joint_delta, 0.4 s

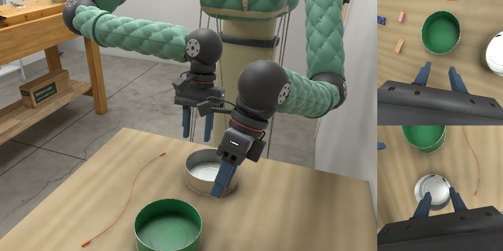R joints 60 19 -81 98 -131 86 -106, 736 104 137, 24 5 -97, 5 -100 -4, 44. L joints 29 15 -15 91 28 -93 -74, 889 221 139, 32 -19 -93, -94 -1 -33, 44. Torso joints 848. Camera 1334 347 546, -79 -35 -51, -41 91 1

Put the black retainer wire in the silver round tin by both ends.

done
